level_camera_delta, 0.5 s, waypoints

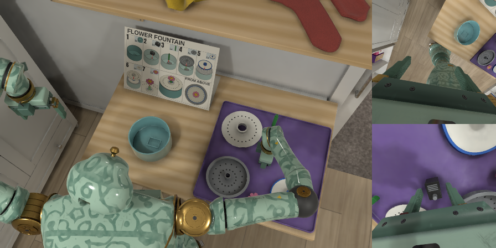R 245 1364 520, 0 100 -1, -32 -1 -95, 58. L -483 911 504, 1 100 0, 100 -1 -1, 110. Base. Camera 2279, -5 89 45, 100 6 0

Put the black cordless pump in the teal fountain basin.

R500503500500500500442 L500500499
